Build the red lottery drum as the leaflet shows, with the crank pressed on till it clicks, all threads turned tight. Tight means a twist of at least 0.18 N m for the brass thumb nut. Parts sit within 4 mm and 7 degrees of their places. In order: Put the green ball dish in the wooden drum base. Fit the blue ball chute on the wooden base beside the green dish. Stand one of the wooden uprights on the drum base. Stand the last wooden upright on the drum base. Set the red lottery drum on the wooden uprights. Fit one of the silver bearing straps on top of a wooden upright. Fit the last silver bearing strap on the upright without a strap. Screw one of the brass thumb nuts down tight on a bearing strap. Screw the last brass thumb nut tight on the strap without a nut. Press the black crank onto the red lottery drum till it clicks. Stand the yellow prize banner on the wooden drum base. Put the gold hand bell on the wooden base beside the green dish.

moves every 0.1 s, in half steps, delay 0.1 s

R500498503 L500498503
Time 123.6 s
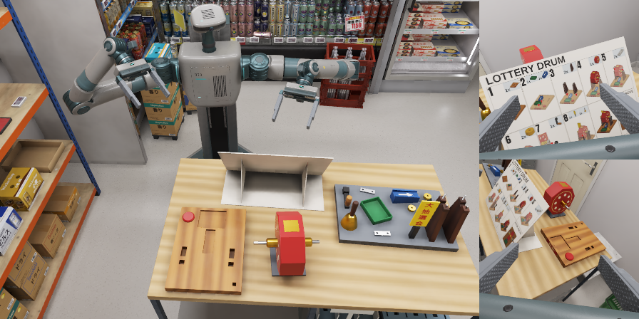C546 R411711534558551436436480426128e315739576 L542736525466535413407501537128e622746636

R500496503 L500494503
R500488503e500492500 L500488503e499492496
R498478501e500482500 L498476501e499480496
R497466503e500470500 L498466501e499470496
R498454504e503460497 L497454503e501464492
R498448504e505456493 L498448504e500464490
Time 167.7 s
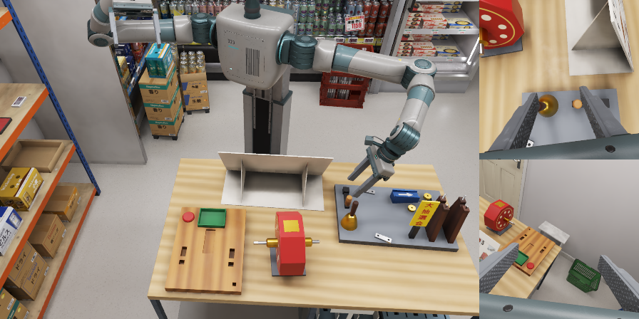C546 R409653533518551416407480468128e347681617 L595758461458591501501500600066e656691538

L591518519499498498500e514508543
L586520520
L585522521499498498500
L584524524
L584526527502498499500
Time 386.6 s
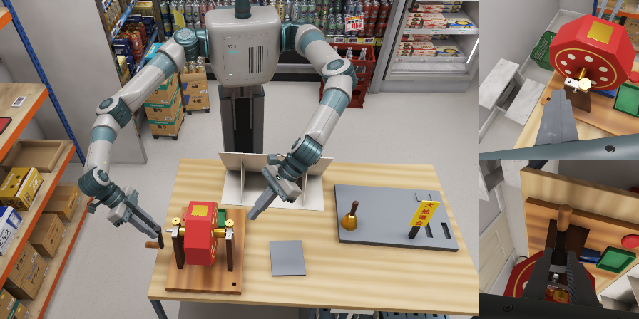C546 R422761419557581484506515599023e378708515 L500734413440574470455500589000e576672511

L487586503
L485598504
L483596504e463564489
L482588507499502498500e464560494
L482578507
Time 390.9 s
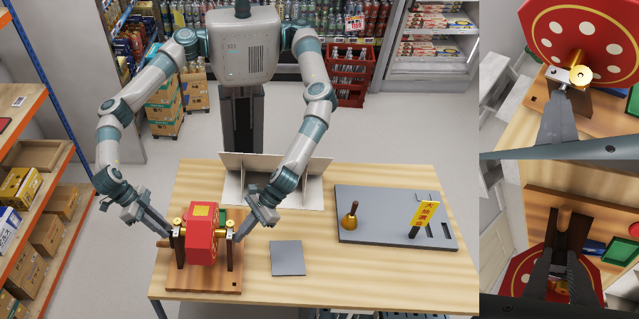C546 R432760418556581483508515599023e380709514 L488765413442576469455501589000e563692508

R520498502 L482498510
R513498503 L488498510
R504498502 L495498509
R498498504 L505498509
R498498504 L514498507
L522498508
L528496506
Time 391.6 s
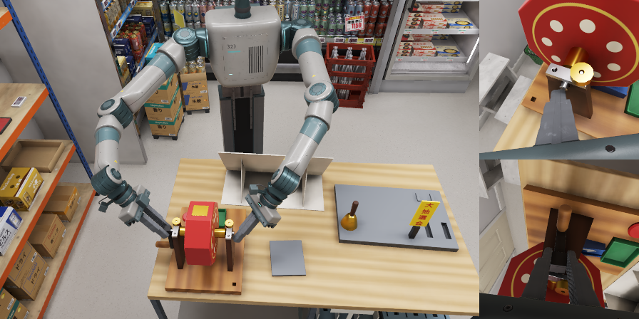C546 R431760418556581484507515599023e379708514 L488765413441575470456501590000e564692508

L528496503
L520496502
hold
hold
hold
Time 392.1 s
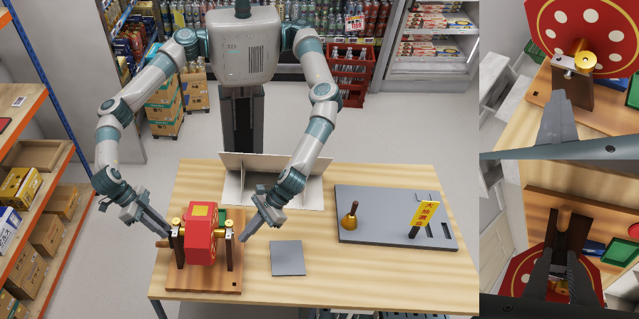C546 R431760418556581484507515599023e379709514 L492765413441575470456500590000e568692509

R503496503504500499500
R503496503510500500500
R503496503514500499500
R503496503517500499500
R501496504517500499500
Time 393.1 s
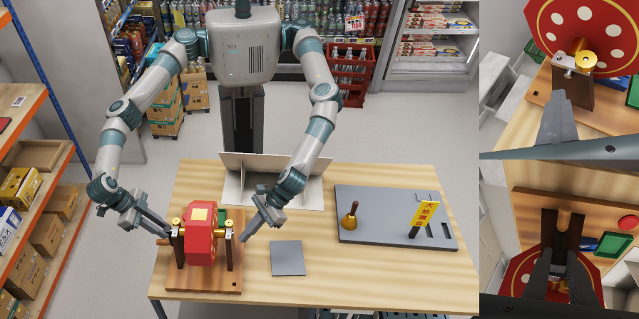C546 R431760418557582496507501600023e390705508 L492765413441575470456501590000e568692509

R501496504500502500515
hold
hold
hold
R504498505
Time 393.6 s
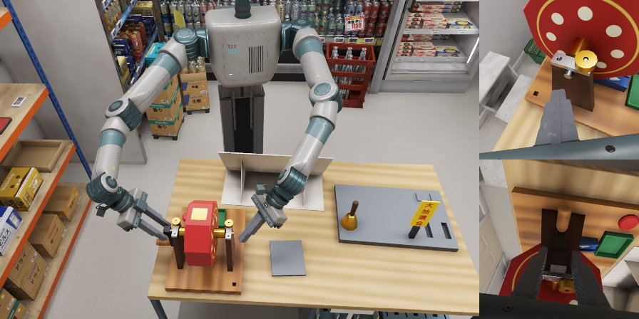C546 R431760418557582495508500600038e389705508 L492765413441575470456501590000e568692509

hold
hold
hold
hold
hold
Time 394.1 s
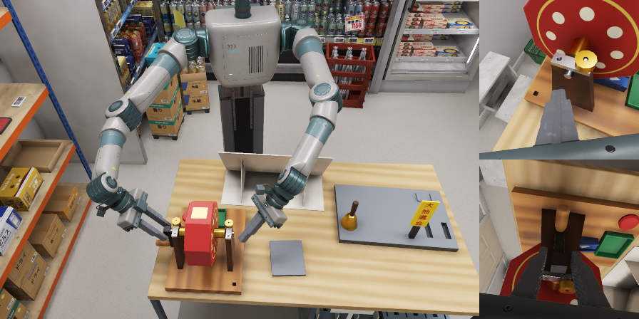C546 R431760418557582495508500600038e389705508 L492765413441575470456500590000e568692509

hold
hold
hold
hold
hold
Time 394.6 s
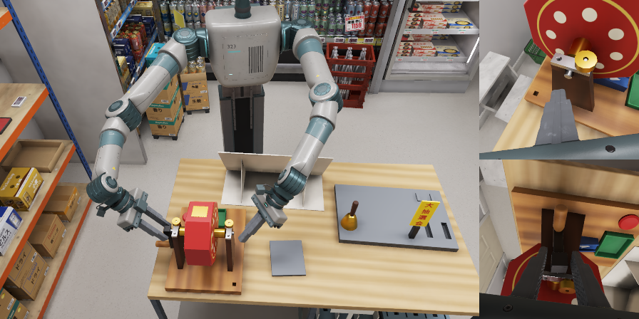C546 R431760418557582495508500600038e389705508 L492765413441575470456501590000e568692509

R502496506500500500482
hold
hold
hold
R503498503500500500500
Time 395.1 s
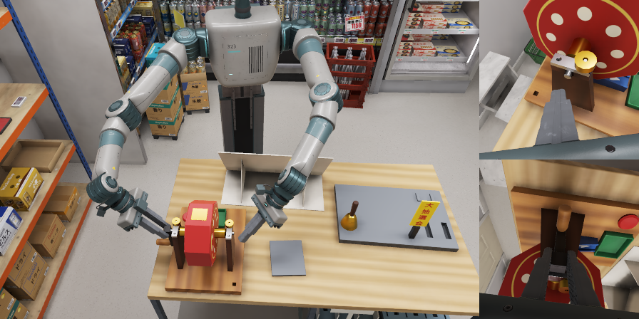C546 R431760419557582495507500600024e389705508 L492765413441575470456501590000e568692509

R503498503503500500495
R503498503506500501500
R501498504507500499500
R501498504507500499500
R501496504506500501500
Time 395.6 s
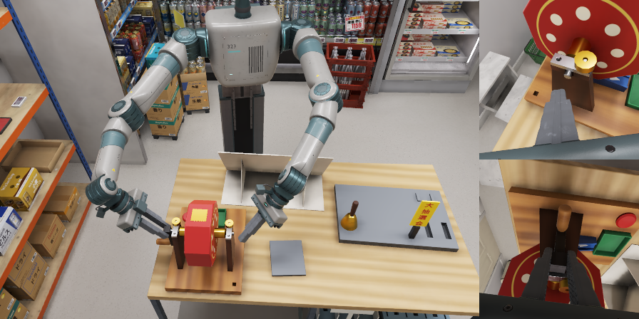C546 R431760418557582499507497600024e392704506 L492765413441575470456501590000e568693509

hold
hold
hold
hold
R502498506
hold
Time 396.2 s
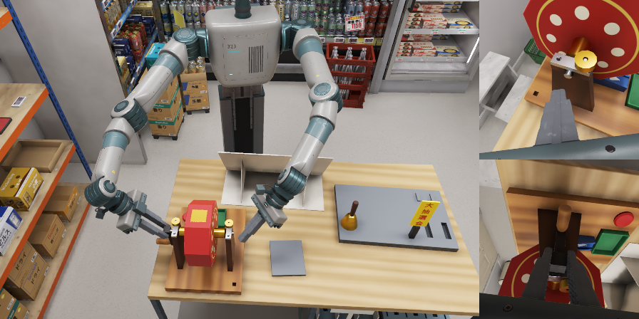C546 R431760418557582500507495600024e396703504 L492765413441575470456501590000e568692509

hold
R502496506500500500514
hold
hold
hold
hold
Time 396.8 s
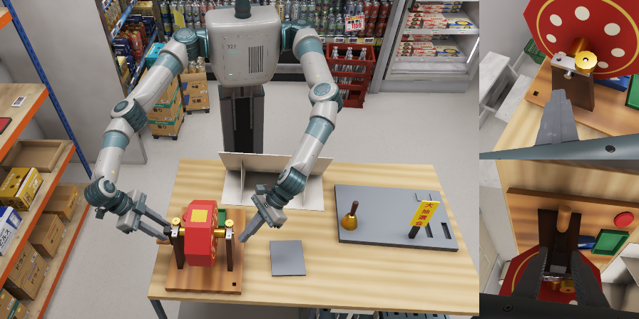C546 R431760418558582500507495600038e395703504 L492765413441575470456500590000e568692509

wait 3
R504498507
hold
R502498509
hold
hold
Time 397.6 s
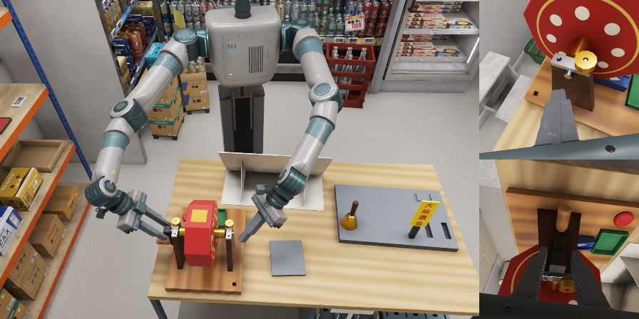C546 R431760419558582500507495600038e395703505 L492765413441575470456501590000e568692509

hold
R489484509 L519484508
R472472513 L535466510
R453454515 L542434510
R446442519 L532406510
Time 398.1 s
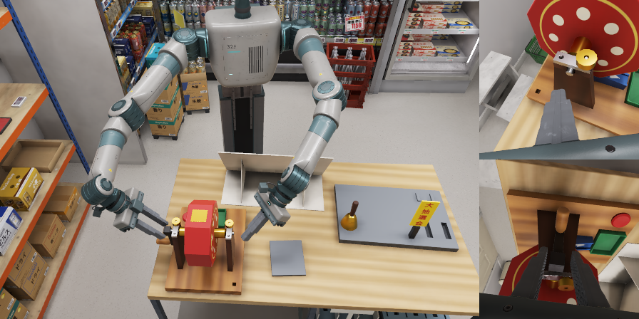C546 R427757420557582500507495600038e392702506 L497761413441575470456501590000e573688509

R454428517 L522382508
R466420515500502503500 L515370506e502426506
R480428511 L509364505
R488444507500500500500 L507364505
R494466505 L505368506
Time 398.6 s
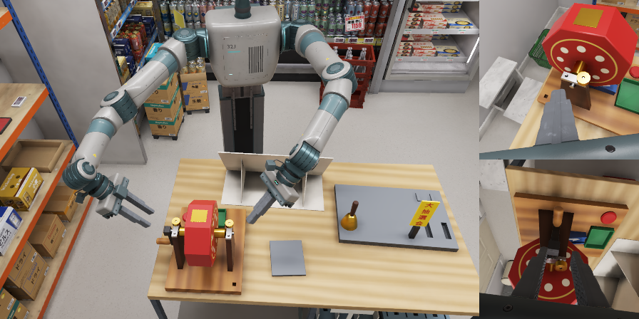C546 R419743421557582500508495600038e388695507 L499737414441575470456501590000e577675511

L504376505
L504390505
L502400506
L502408506
L502410506
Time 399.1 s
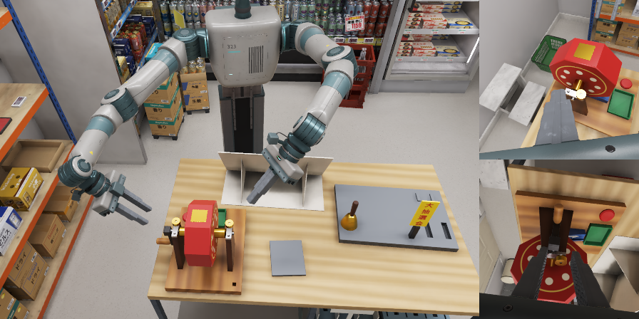C546 R418741421557582500507495600038e389693506 L500712414441575470456501590000e575662513

L504424505
L504438505
L502464506
L502480506
hold
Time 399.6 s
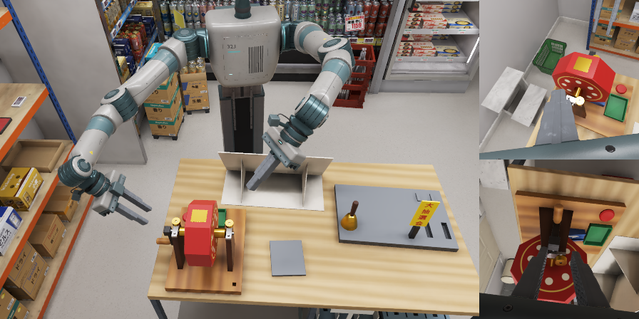C546 R418741421557582500507495600038e389693506 L500699414441575470456500590000e572655514

hold
hold
hold
hold
L502500506
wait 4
L502498506 B500501493
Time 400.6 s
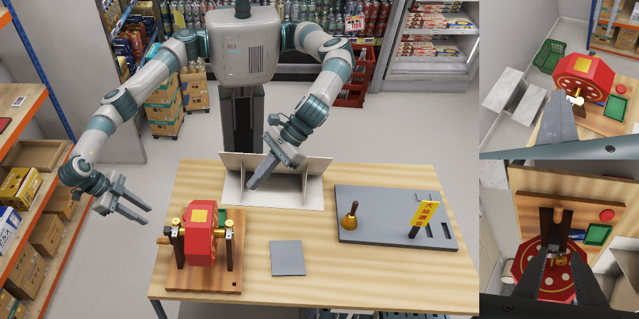C546 R418741421557582500507495600038e389693506 L500699414441575470456501590000e572655514

B500503481
B499506467
B499509455
B499511444
B499512436
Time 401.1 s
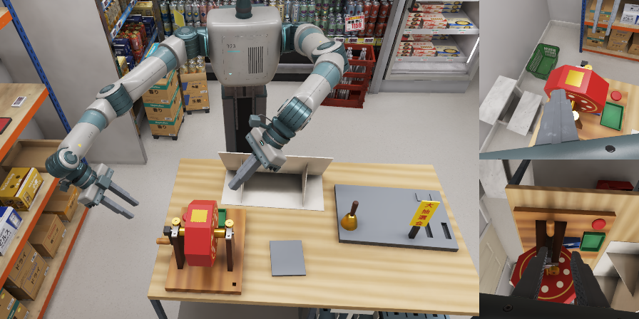C546 R403741429557582495516494599038e382693517 L484699415438575476464500593000e564655509

B498513429
B499513425
B499514423
B499514424
B499513428
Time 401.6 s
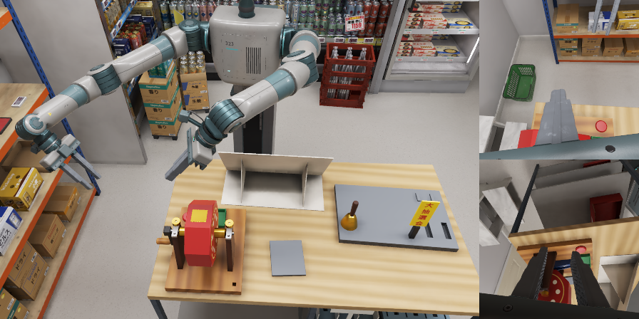C546 R362741461554582480541495591038e364693551 L436698427434575493489500599000e538655496

B499511435
B499510444
B499509454
B499506466
B499503479
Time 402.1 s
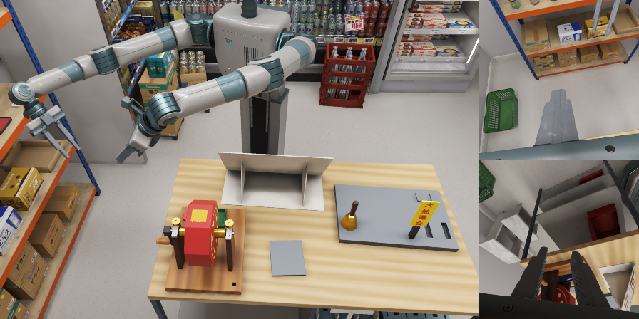C546 R332741499548582468562495579038e356693587 L397699448434575508513501599000e511655491

hold
hold
hold
hold
hold
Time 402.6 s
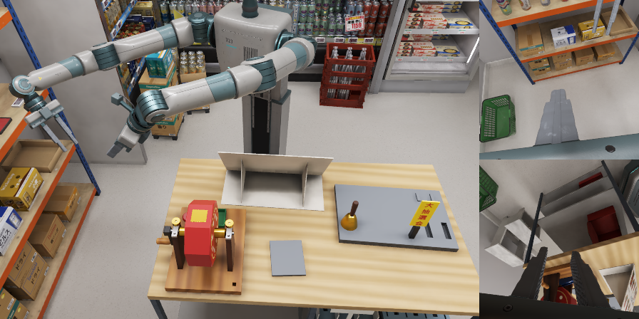C546 R330741503547582467564495577038e356693589 L393699450434575510516501599000e509655491

hold
L527502501500496500540
L554506500500490500540
L590512496502484499540
L614516497502480499540
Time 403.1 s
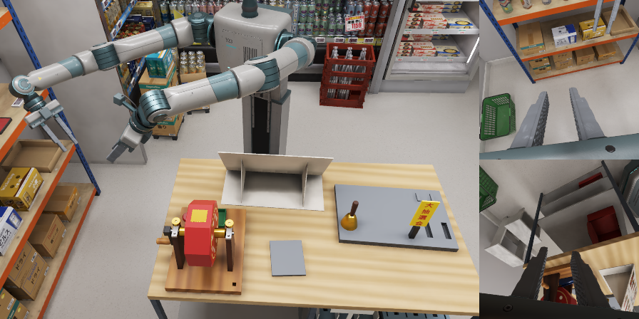C546 R330741503547582467563494577038e356693589 L396699450434575508514501599040e515653489

L631520496503478497527
L636520499504478499500e632460487
L638522498504476499500
L640522497503476497500
L640524497503476497500
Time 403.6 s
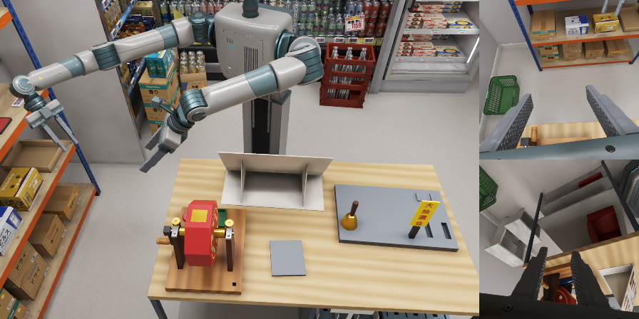C546 R330740503547582467563495577038e356693589 L422704449434575499497499600086e545643485

L642522497503476497500e615478514
L642522497505474496500e620498510
L644522498503474495500e622520506
L641522498503474495500e626544502
L641520498503474495500e626556505
